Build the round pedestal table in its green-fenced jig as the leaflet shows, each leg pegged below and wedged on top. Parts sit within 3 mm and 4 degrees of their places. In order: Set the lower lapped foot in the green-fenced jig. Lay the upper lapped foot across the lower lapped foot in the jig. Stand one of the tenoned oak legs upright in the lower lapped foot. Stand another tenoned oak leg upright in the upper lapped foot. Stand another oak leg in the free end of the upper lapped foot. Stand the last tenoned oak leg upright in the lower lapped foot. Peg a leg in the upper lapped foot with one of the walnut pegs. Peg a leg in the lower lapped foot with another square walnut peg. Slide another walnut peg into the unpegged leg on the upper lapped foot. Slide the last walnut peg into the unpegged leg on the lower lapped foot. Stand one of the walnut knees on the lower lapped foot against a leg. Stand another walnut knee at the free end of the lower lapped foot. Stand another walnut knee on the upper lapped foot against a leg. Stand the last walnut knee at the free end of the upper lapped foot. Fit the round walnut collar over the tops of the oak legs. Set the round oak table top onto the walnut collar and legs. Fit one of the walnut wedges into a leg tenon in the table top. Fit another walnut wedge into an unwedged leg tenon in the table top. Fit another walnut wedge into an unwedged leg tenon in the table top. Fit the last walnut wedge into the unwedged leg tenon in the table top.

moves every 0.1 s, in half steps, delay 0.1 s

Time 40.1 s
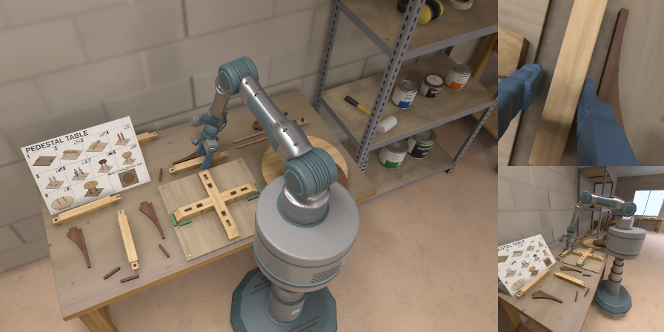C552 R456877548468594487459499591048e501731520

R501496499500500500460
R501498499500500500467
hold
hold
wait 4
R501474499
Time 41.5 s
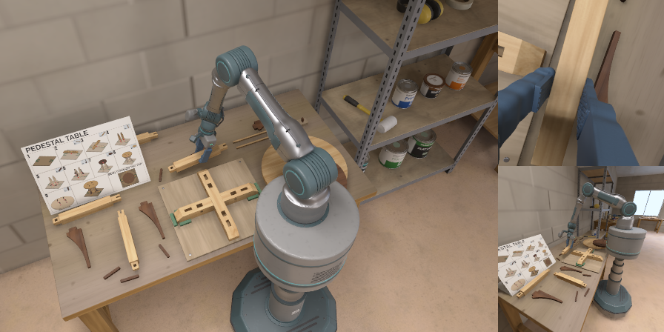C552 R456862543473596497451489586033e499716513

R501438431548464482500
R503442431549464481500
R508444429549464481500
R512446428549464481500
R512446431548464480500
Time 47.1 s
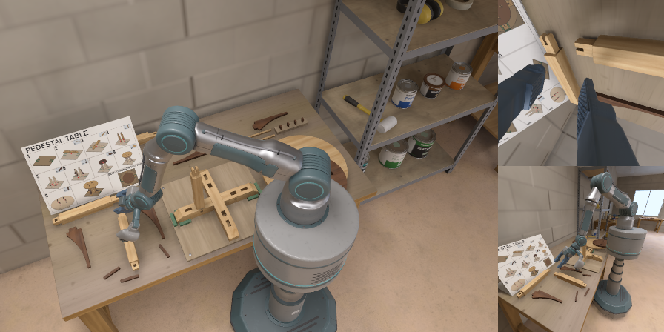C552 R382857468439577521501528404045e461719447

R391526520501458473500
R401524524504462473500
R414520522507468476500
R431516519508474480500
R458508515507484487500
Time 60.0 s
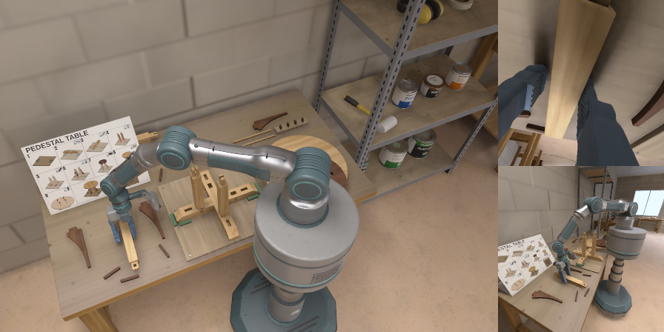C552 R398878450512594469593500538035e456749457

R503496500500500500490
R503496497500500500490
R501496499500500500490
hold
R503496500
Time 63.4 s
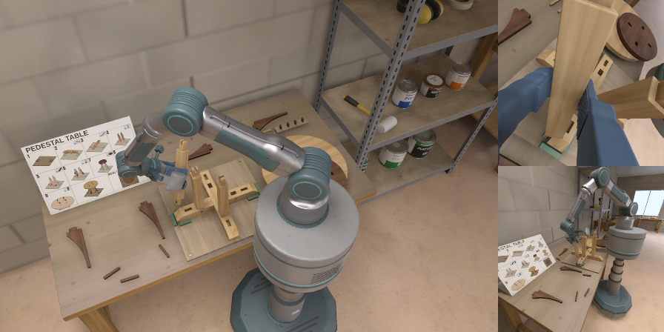C552 R452828494566565539565477428033e466711456

R597494533548530477500
R584498523539524480500
R564498515528516485500
R535496507515508493500
hold
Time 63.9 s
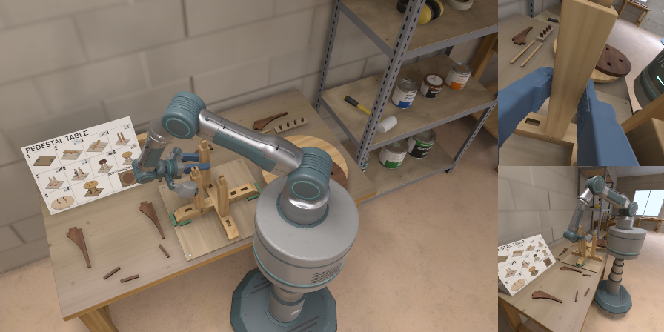C552 R473827502584536540544497410033e463720463

hold
R501498499
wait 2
R503498500
R503500500
hold
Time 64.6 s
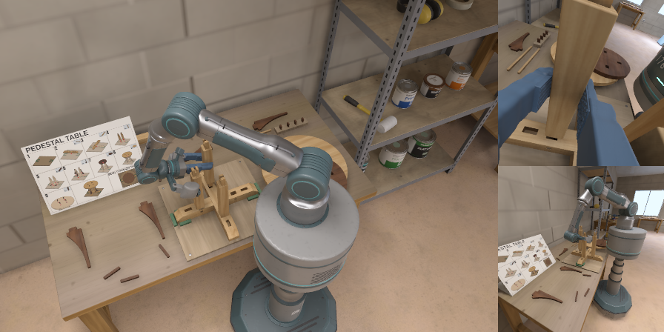C552 R475827502585534540542499409033e463721463

hold
hold
R504504499503500500500
R504512501
R504516501
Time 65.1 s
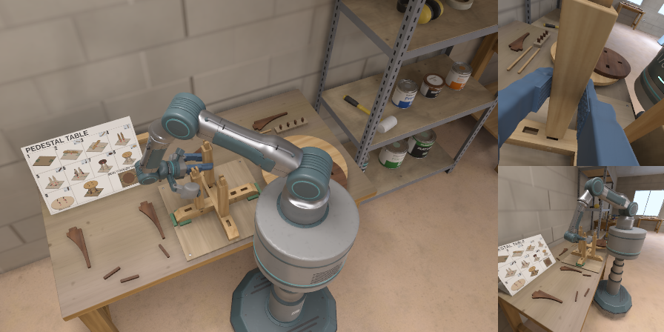C552 R475829502585534540542500409033e463722464

R501514501
R501518499501500501500
R504526499
R504530499
R503526500
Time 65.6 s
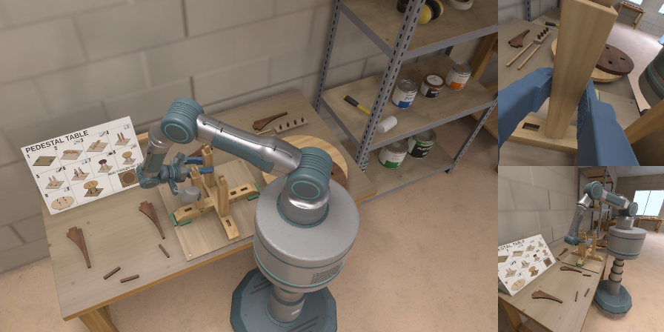C552 R475835502585534540542501409033e462727464

R503514500
hold
hold
R503502500500500500515
hold
hold
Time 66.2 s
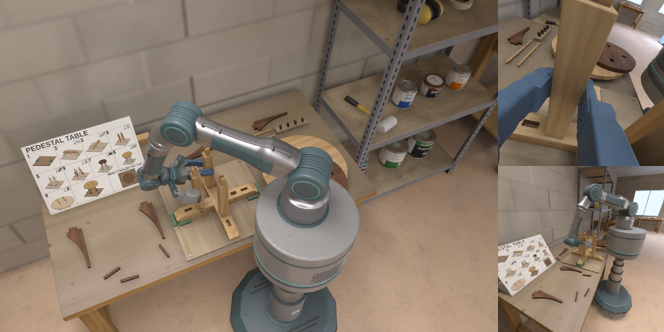C552 R475837503585534540542500409033e461731464

hold
hold
R503496497
R493490490
R473482479
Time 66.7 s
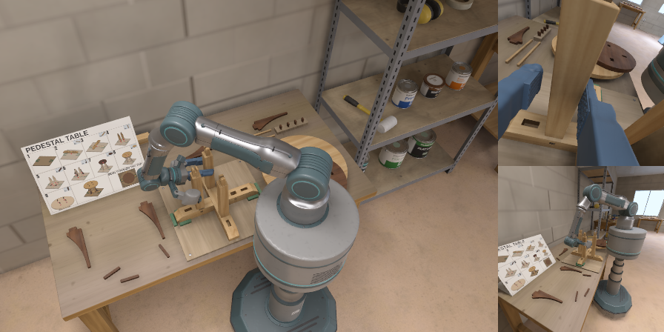C552 R475838502585534540542500409048e461731464

R450478474499500504500
R435480481496500510500
R428494508489498523500
R428514545481496537500
R430528572478494548500
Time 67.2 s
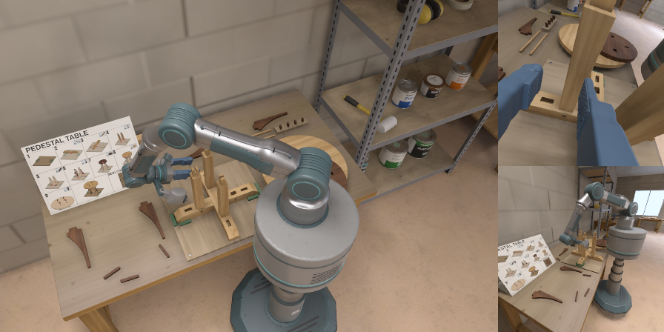C552 R460835500581545539543500410048e460729461

R432534582477494553500
R430534580475492554497
R430536580475492554500
R429534582480492555500
R429534582480492555500
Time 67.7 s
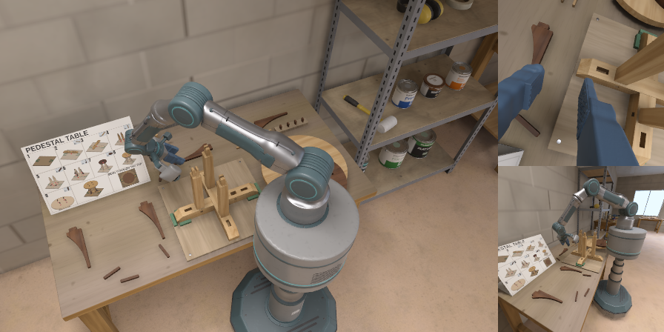C552 R441845521550582528548502412045e467721474

R430532580480490555500
R429532582481490557500
R428532583482492558500
R426532584487492560500
R426530587489492560500
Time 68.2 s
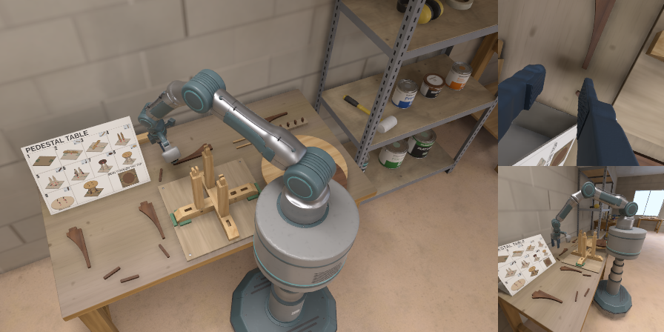C552 R422854542504599515551511415045e475722491

R422530592494494561500
R421530596497496561500
R421530596501496559500
R430524586504498554500
R449516567505498544500
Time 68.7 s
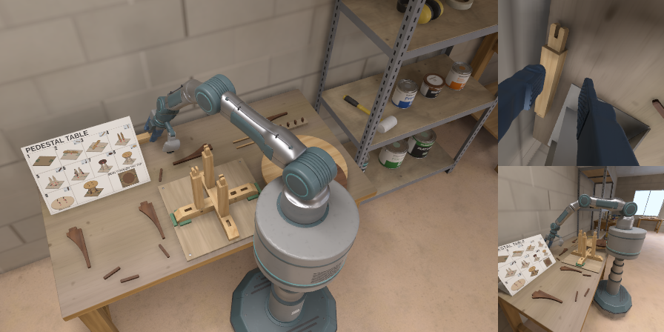C552 R401862566456589510545532416045e482740506

R469508543503500531500
R488502519503500517500
hold
hold
hold
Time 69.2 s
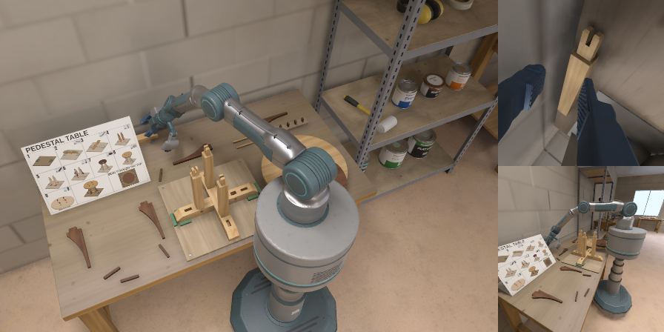C552 R396864573441580512539541417045e486753511

hold
hold
R504496496
hold
hold
R506496497
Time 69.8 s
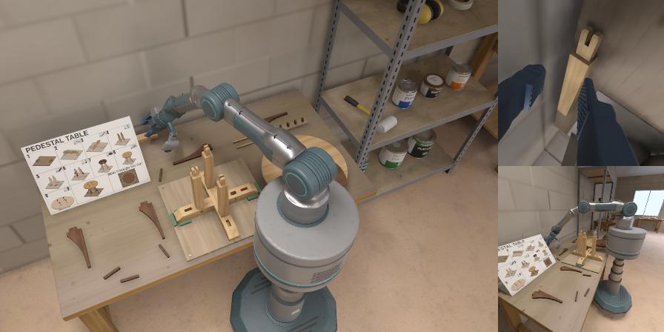C552 R396864573441580512538541417045e486753511

hold
R504498499
R503516497
R503536497500500503500
R503544497
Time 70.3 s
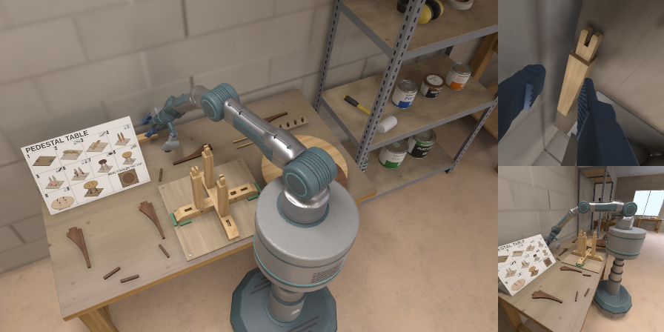C552 R396865573441580512538541417045e486754511

R503538500
R501528501
R503522500
R503510500
hold
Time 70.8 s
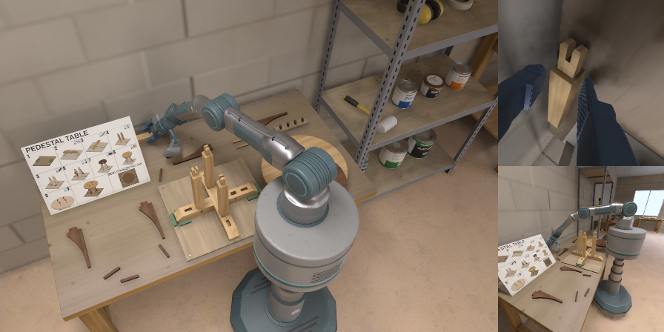C552 R395876574440579512538541417045e486765511

hold
R504496496500500500483
hold
hold
R506502494
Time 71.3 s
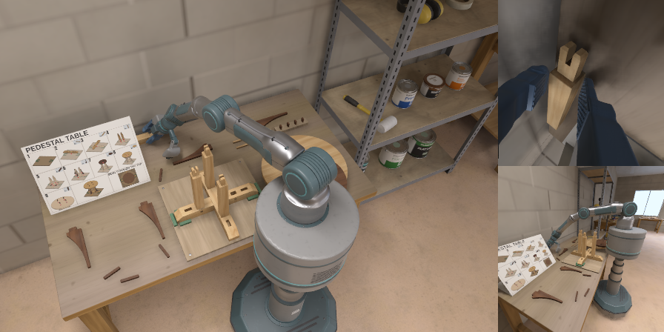C552 R395875574440579512538542417037e486766511

hold
hold
R520500494
R535496492
R544494492
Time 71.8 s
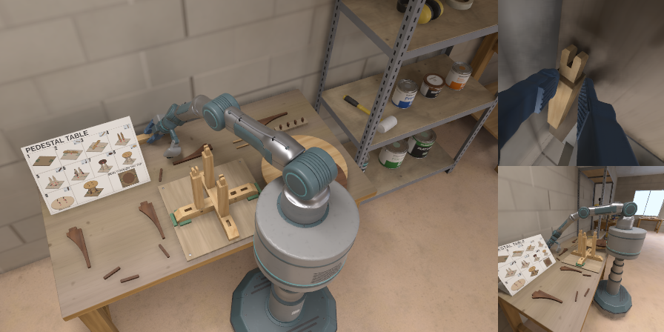C552 R397876574440579512538542418028e486764511

R541490495
R527494495500500500500
R513496496
hold
hold
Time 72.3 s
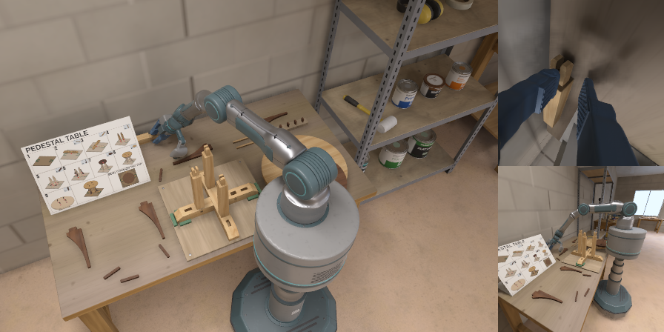C552 R404875573440579512538542417028e488757513

R530488498496504499518
R562480499491508494500
R595470500486510492500
R615468497483512489500
R624466496483514489500
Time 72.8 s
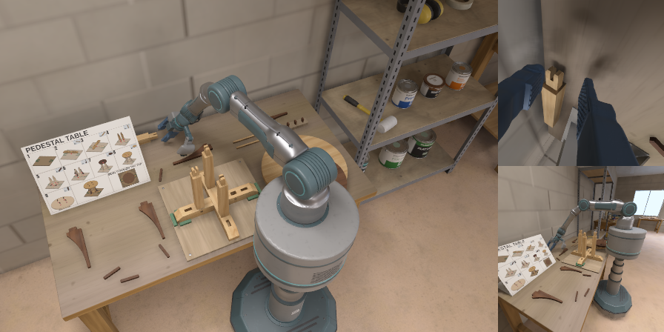C552 R417871573444582510535534413046e492748516

R626464494483516489500
R627464493481516490500
R629464494483516492500
R627466493483516492500
R619466493486516492500
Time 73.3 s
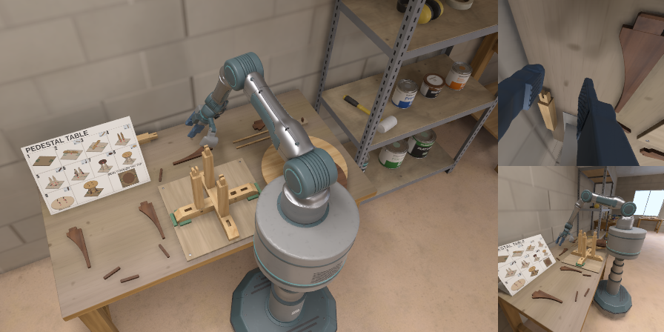C552 R449862572451587505523519405046e505728522

R599472493487512493500
R575480495491508494500
R542490494494506497500
R515494496497502497500
hold
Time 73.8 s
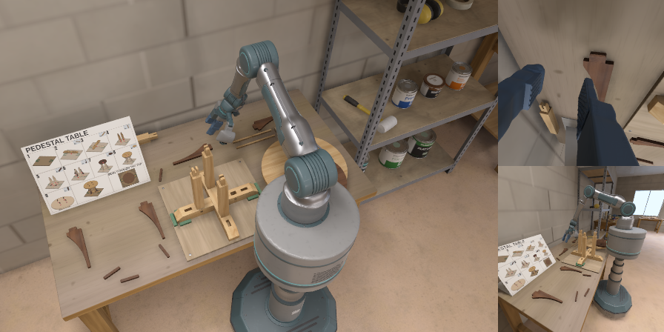C552 R468857571455589502515510402046e517718524

hold
B501501500
B506508500
B514521500
B521532500
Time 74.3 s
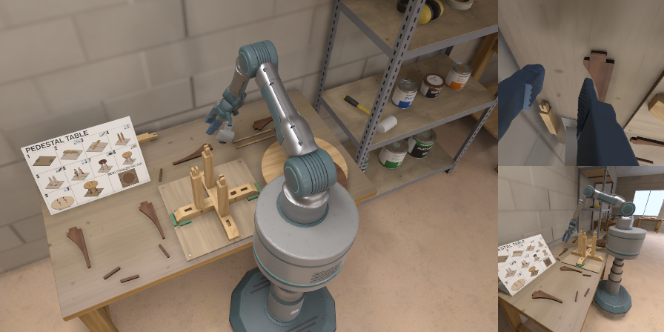C552 R466857572455589502516510402046e515718524

B525536500
B522532500
R506496497 B514521499
hold
hold
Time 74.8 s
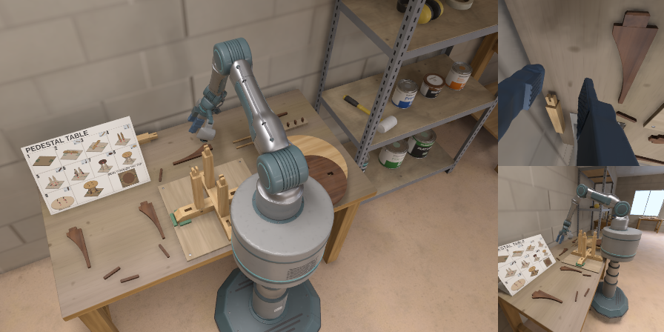C552 R447858574456590502516509402046e497718527

hold
hold
hold
hold
hold
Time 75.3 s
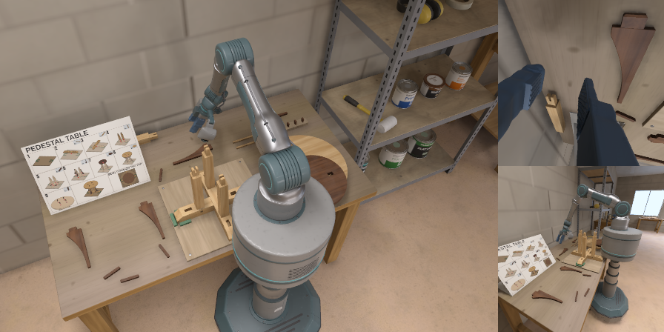C552 R448857574456590502516510402046e497718527

R475500498501496501500
R441506498503492503500
R407512496506486503500
R385514494509482506500
R375514493510482507500
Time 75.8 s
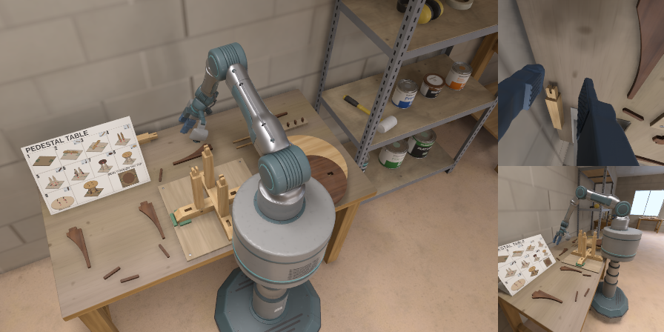C552 R434859574454589501523512403046e491722526

R374514495509482508500
R375512493510482510500
R381512493510482510500
R401508493509486508500
R426506495507490507500
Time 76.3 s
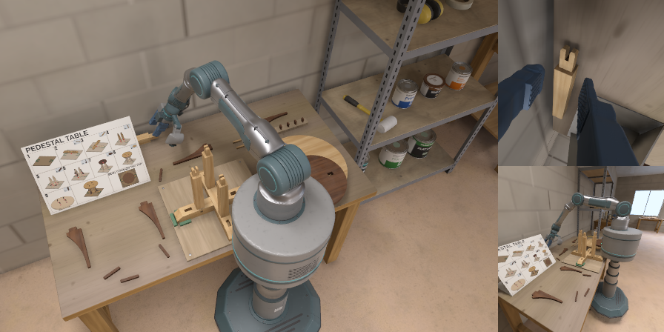C552 R402864573449586499537521410046e477737521

R462500499
hold
R503496500
hold
R503500497
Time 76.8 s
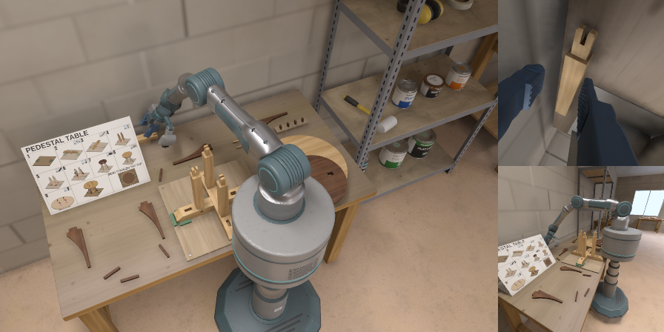C552 R395865573447585500539524411046e473743519

R504518499501500501500
R506536500
R504546501500500503500
R500540503
R501532501
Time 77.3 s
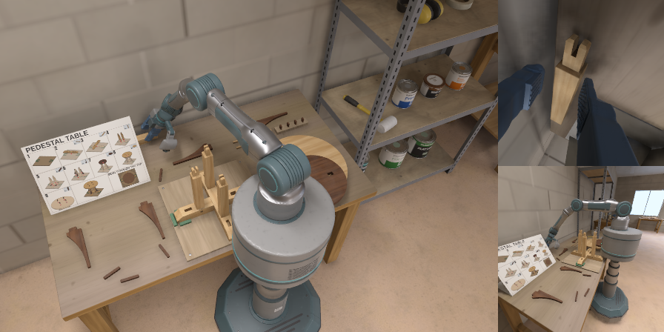C552 R395873573446584500539525411046e473749519

R501520501
R503508500
R503500500
hold
R503496497500500500482
R503496497
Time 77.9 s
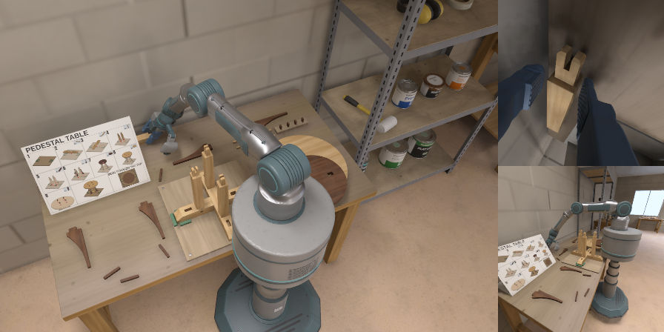C552 R395877573446584500539525411046e473756520

hold
hold
hold
hold
hold
R503500497500498500492
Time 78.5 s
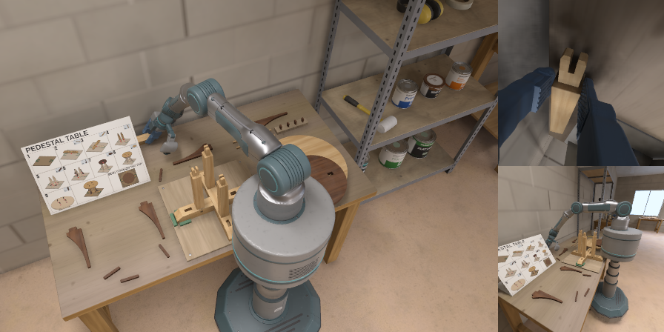C552 R395876573446584500539525411034e473755520

hold
hold
R520498497
R535496495
R544494495
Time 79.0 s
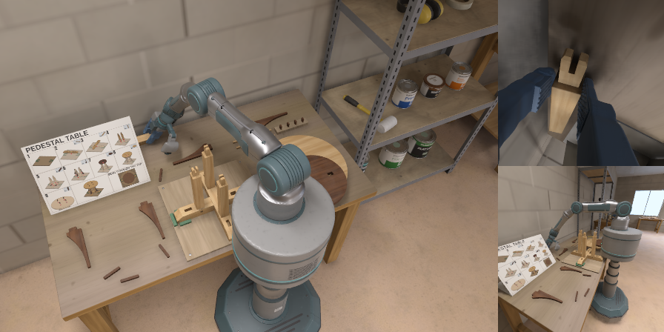C552 R397876573446584500539525412034e473755520

R540496494500500500500
R524494495
hold
hold
R501496499501500501504
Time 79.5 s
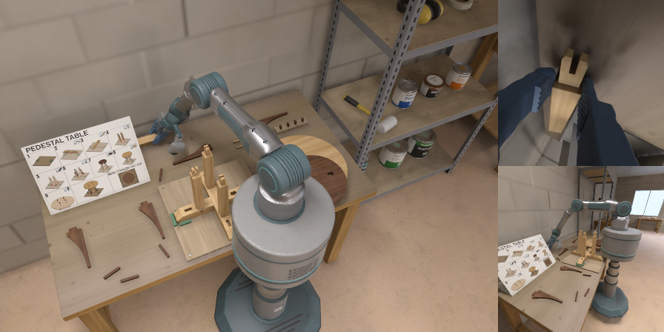C552 R403876572446584500539525412033e475750522

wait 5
R501496499
hold
hold
hold
R503496500500500500512
hold
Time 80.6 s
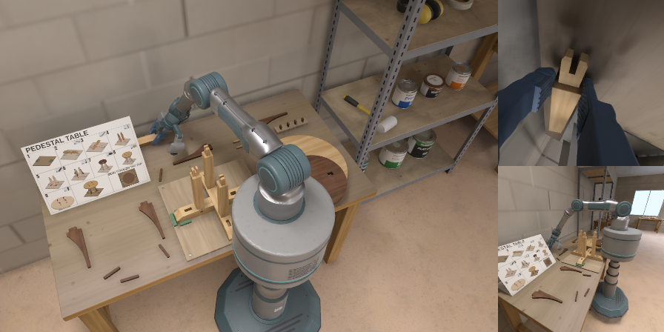C552 R403876573446584500539526412033e475750522

hold
R503496497
hold
hold
R503486497
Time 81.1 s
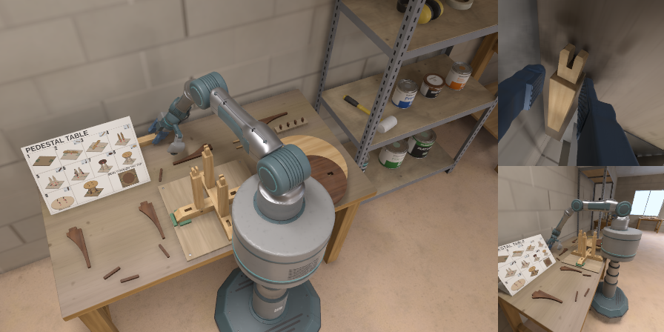C552 R403876573446584500539526412045e475750522

R504464496
R497446492497500500503
R487438487494500500500
R463452478484500499500
R430474468473498493500
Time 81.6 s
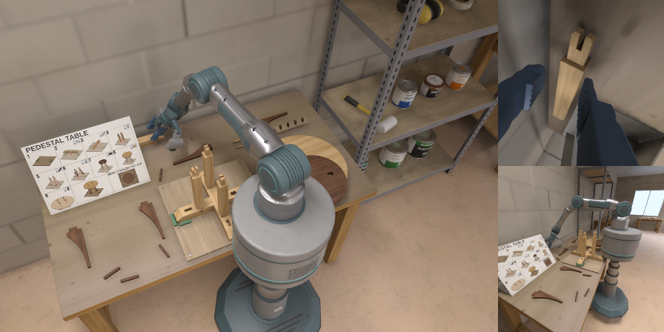C552 R401867571446584499539524411046e475742521

R420496464470498490500
R433502468473498490500
R459500479483500495500
R484496490
R499494496499500501500
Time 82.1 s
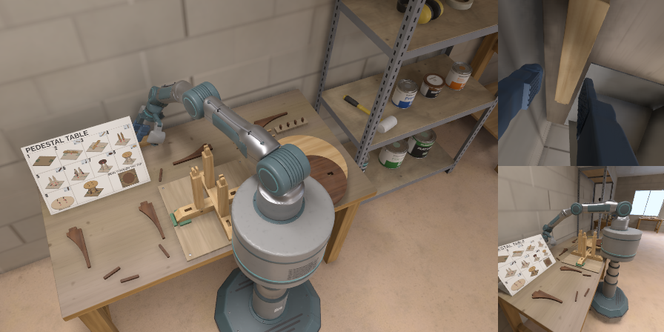C552 R385865565452585480541502409048e469758517

hold
hold
R503498497
hold
hold
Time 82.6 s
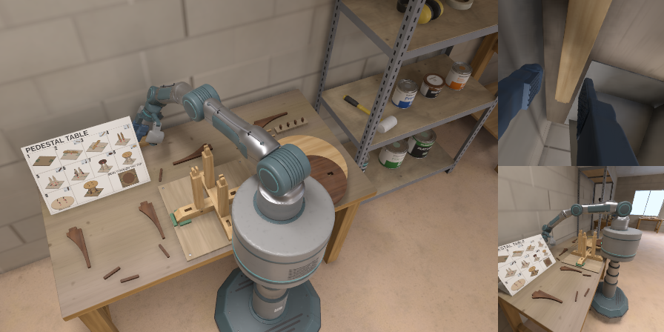C552 R384865564452585479541501409048e469759516

R504496496
hold
hold
hold
R501518499500502500500
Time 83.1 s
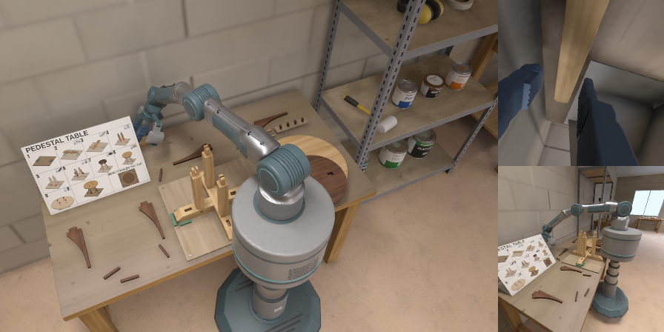C552 R384865564452585479541501409048e469759516

R501538499
R501548496
R500538500
R501530501
R504522501
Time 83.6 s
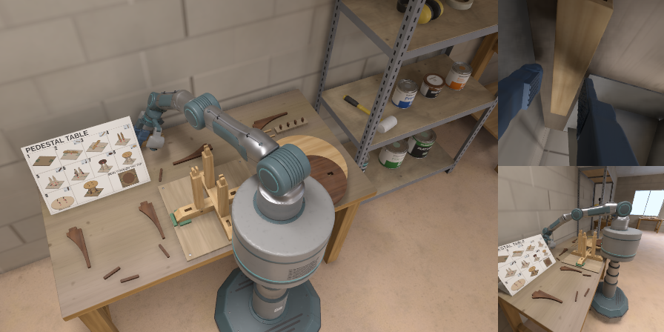C552 R384874564452585479540501409048e470770515

R504510499
hold
R503494497
R504494496500500500460
R504496496500500500460
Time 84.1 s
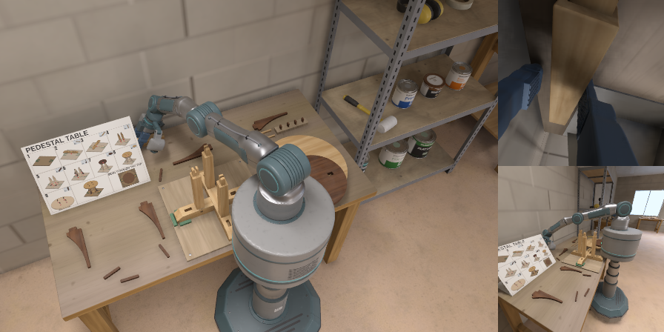C552 R383877565452585480540501409048e471778514

R506496497500500500460
R506496497501500501463
hold
hold
hold
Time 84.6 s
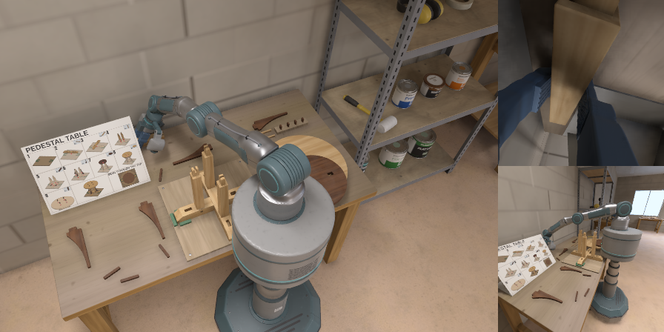C552 R383877565451585480540502409033e471777514

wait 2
R504474496
R510450496499502499500
R527422495497508492500
R556416491493516482500
R583420483488526472500
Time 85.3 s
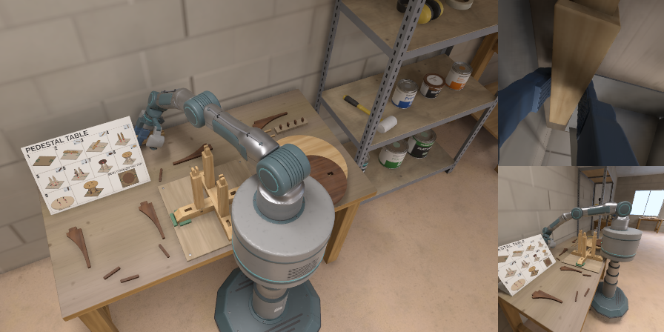C552 R385870565453586480538500407033e469763516

R603434477484530465500
R613446470484532462500
R616450465484530462500
R614452455483530461500
R614452452483530461500
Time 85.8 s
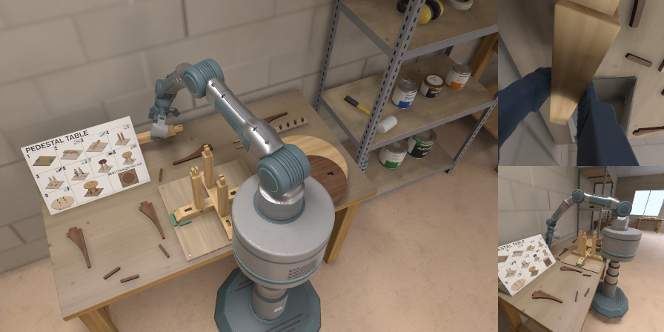C552 R410854558473594479510481402033e473729516

R612454450483530461500
R611454449483530461500
R611454446481530459500
R610454445481530459500
R610454445484530459500
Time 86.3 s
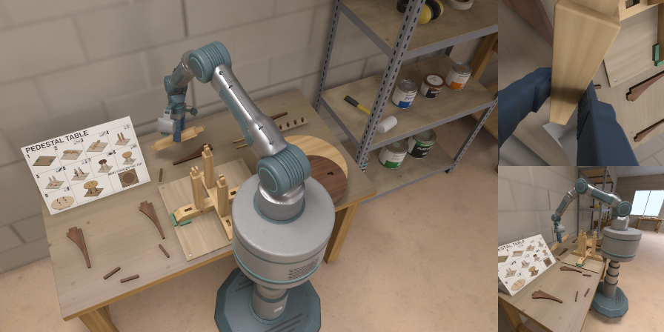C552 R438843545498595469475469408033e480712513

R608454443484530459500
R608456441484530459500
R607458436482530458500
R605462432482530458500
R602466427481530456500
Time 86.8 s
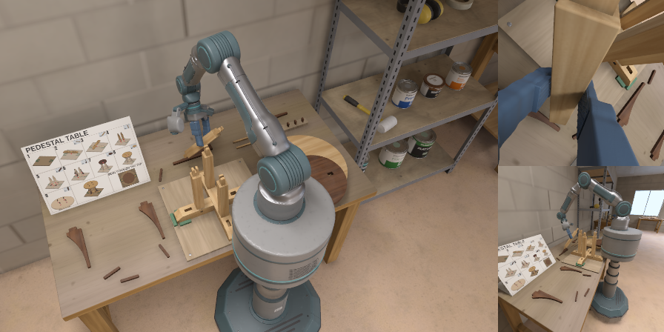C552 R465832530519586453441472424033e486701511

R592476417480530455500
R582486407478528456500
R569494397478526456500
R555498395478526459500
R537500410483522466500
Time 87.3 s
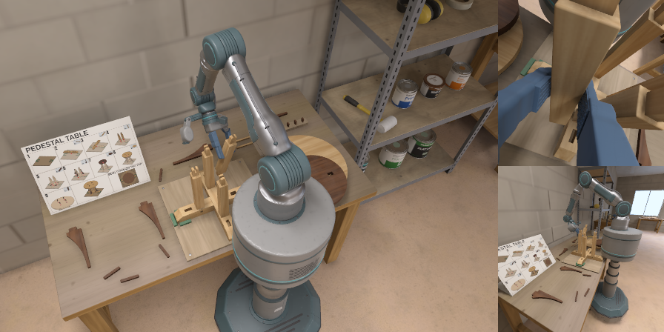C552 R487827508533566433416488447033e490700513

R523500433487516476500
R514500463493508487500
R505500486497502494500
hold
hold
